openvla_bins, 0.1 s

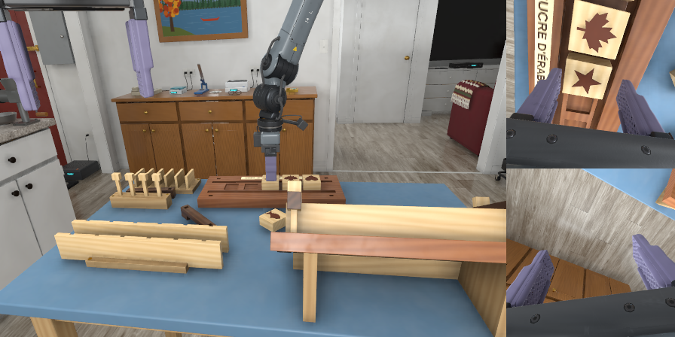R -162 -79 317, 5 93 37, 89 -21 41, 94. L 52 8 903, 4 93 37, -6 37 -93, 66. Base. Camera 1263, -5 -93 -37

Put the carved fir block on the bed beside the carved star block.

128 128 128 128 128 128 255 139 134 112 127 110 121 202 128 128 128
